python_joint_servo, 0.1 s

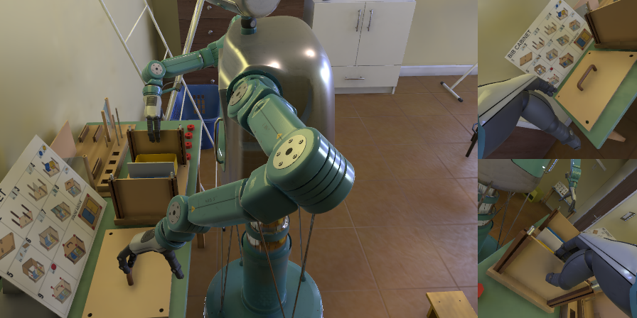R joints 24 60 -33 115 98 -62 -60, 365 -207 877, 2 18 -98, 5 98 18, 24, tips 15 27 124, 24 66 126, 6 66 125. L joints 49 110 -86 140 26 -23 56, 293 379 894, 0 1 -100, -97 26 0, 96, tips 15 12 123, 21 -106 124, 4 -106 125. Torso joints 311. Base. Camera 126 975 1597, -3 -82 -57, -100 4 -1
right.servo_j([0.425, 1.050, -0.575, 2.002, 1.709, -1.086, -1.042])
right.gripper.move(0.024)
right.move_thumb(0.015, 0.027, 0.124)
right.move_index(0.024, 0.066, 0.126)
right.move_middle(0.006, 0.066, 0.125)
left.servo_j([0.863, 1.921, -1.499, 2.442, 0.459, -0.402, 0.981])
left.gripper.move(0.096)
left.move_thumb(0.015, 0.012, 0.123)
left.move_index(0.021, -0.106, 0.124)
left.move_middle(0.004, -0.106, 0.125)
torso.move(0.311)
base.move(0.000, 0.000, 0.000)

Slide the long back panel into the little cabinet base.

right.servo_j([0.434, 1.058, -0.569, 2.016, 1.715, -1.093, -1.026])
right.move_index(0.024, 0.067, 0.126)
right.move_middle(0.006, 0.067, 0.125)
